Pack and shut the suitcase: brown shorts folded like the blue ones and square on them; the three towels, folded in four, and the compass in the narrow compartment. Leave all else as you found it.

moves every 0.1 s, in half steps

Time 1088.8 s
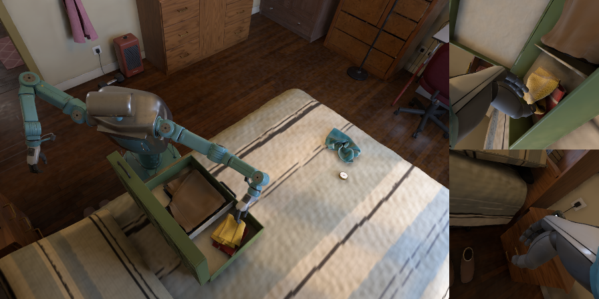C552 R280832463501600507483507402036t515521624i521572625m504572625e260764550 L544826396504594465571522567032t515476625i521428626m504430625e512799473

Lm500499500
L500500500
hold
hold
L498492502500498500500
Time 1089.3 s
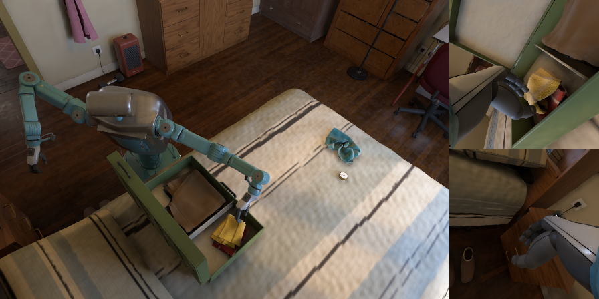C552 R280832463501600507483507402036t515521624i521572625m504572625e260764550 L545824397505594466571521567035t515478624i521428626m504428625e512799473

L494480504502498500500
L488466505504496498500
L482456505504494498500
L482452507504492498500
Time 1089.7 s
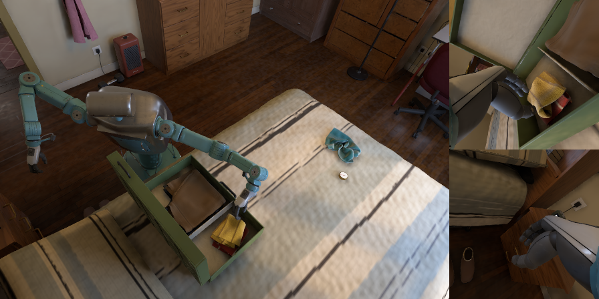C552 R280832463501600507483507402036t515521624i521572625m504572625e260764550 L542817398507595469569518570035t515478624i521428626m504428625e514798476

L484450509504492500500
L484450507504494500500
L484450507506494500500
L482452507506494500500
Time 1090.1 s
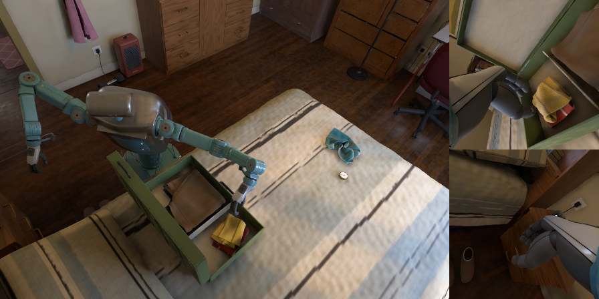C552 R280832463501600507483507402036t515521624i521572625m504572625e260764550 L538806400509596473565515575035t515478624i521428626m504428625e515795478

L482450507504494498500
L482450507504494498500
L482452507504494498500
L484460505504494500500
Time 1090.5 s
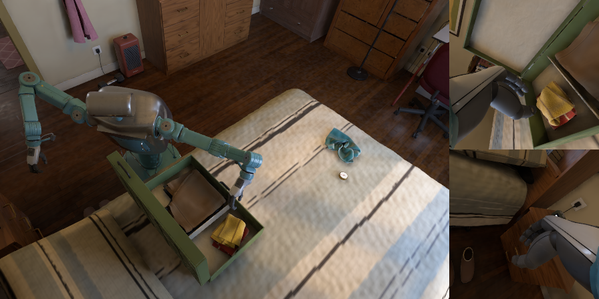C552 R280832463501600507483507402036t515521624i521572625m504572625e260764550 L535797401511596476562512577035t515478624i521428626m504428625e514793476

L490468505504496500500
L494480504502498500500
hold
hold
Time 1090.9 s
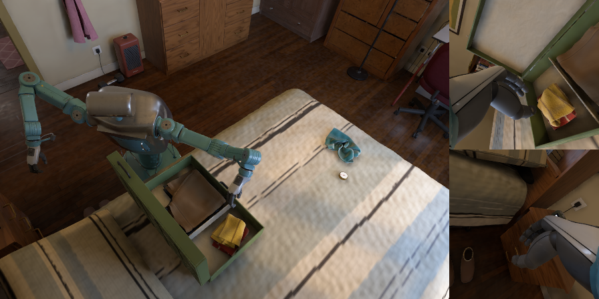C552 R280832463501600507483507402036t515521624i521572625m504572625e260764550 L533792402512597478560511579035t515478624i521428626m504428625e513791473

L498508492t500499500i500503500m500502500
L497516484t500493500i500508500m500507500
L493526478t500488500i500513500m500512500
L493530472498500500500t500489500i500506500m500511500
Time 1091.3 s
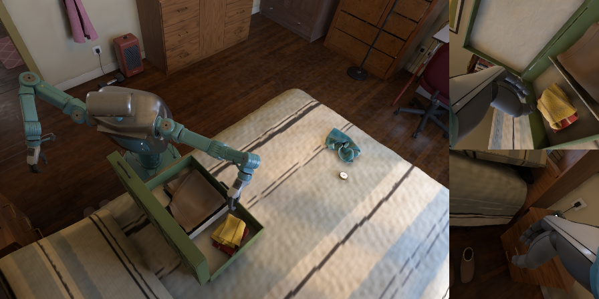C552 R280832463501600507483507402036t515521624i521572625m504572625e260764550 L532796398511597478560511579018t515470624i521438626m504437626e512793473

L491532470t500496500i500506500m500506500
L491534470498502500500t500497500m500503500
L491534470t500497499i500505499m500501499
L491532470498500500500t500499500i500501500m500501500
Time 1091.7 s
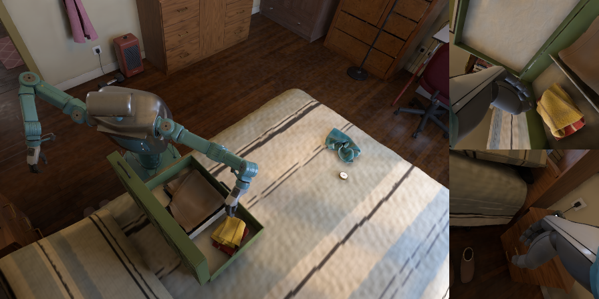C552 R280832463501600507483507402036t515521624i521572625m504572625e260764550 L531803392511597477561512578009t516465624i521442625m504441625e511795471

L491532470498500500500t500499500
L491532470i500499500
L492532468498502498500
L492532468496502498500
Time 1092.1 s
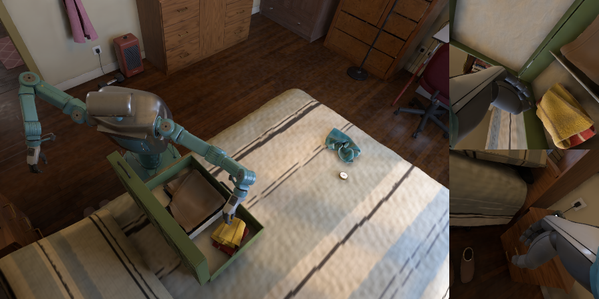C552 R280832463501600507483507402036t515521624i521572625m504572625e260764550 L529810385512596475562512578009t516465624i521442625m504441625e510798468

L491534470
L491534470
L491532470498500500500
L493532470
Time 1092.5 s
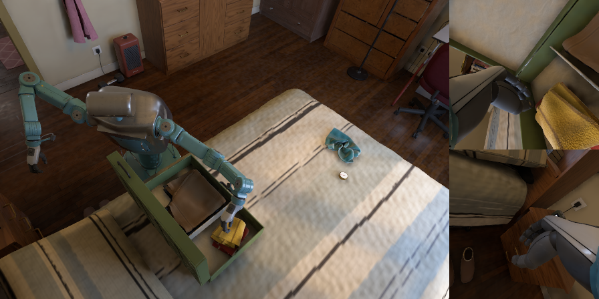C552 R280832463501600507483507402036t515521624i521572625m504572625e260764550 L527816379512596474562513577009t516465624i521442625m504441625e507801464

L495536472
L497536474498500498500
L501538478
L503540480496500498500
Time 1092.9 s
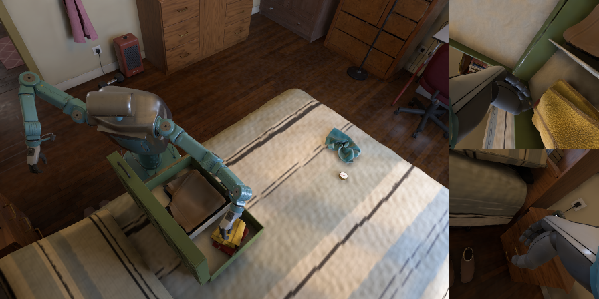C552 R280832463501600507483507402036t515521624i521572625m504572625e260764550 L527825373512595473562514577009t516465624i521442625m504441625e504803461

L505542480496500496500
L505542480
L503542486
L500542492
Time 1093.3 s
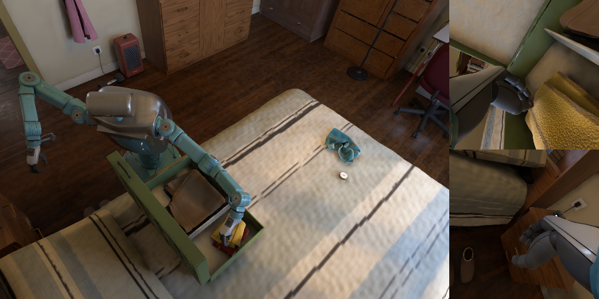C552 R280832463501600507483507402036t515521624i521572625m504572625e260764550 L528834370514595472563514577009t516465624i521442625m504441625e502805458

L500536496
L500528498
L500516500
Lt499500500
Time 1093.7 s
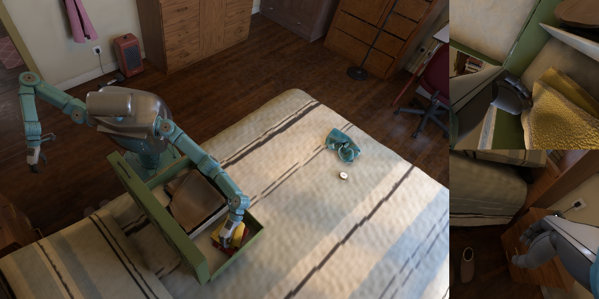C552 R280832463501600507483507402036t515521624i521572625m504572625e260764550 L528839369514595472562514577008t516465624i521442625m504441625e502807459

hold
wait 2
L498500502
L494500504
L492502508
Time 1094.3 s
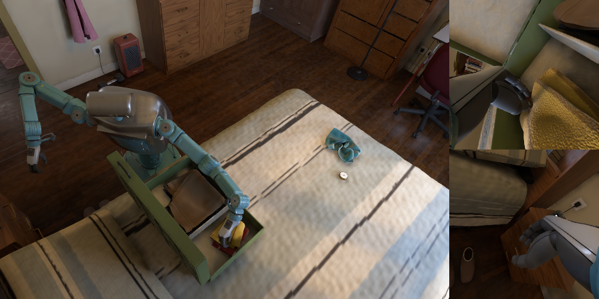C552 R280832463501600507483507402036t515521624i521572625m504572625e260764550 L527839370514595472562514577008t514465624i521442625m504441625e502808460

L490502509498500500500t501500501
L488502509e517508527
L488500509t502500501e515504523
L488500509
